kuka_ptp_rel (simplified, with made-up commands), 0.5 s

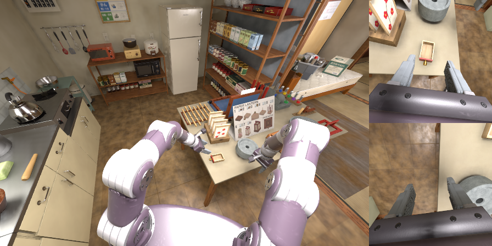R joints 20 61 -7 100 0 26 31, 479 -342 908, 1 0 -100, 77 64 0, 65. L joints -11 32 59 56 86 36 50, 534 -40 943, 28 -65 -71, -92 -40 0, 60. Torso joints 790. Base. Camera 24 11 1668, 69 13 -71, 18 -98 0

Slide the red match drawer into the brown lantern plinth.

R: PTP_REL {A1 0.01, A2 0.08, A3 -0.02, A4 -0.12, A5 0.01, A6 0.08, A7 -0.02}
L: PTP_REL {A1 0.50, A2 8.11, A3 0.80, A4 -6.33, A5 3.11, A6 0.13, A7 -4.36}
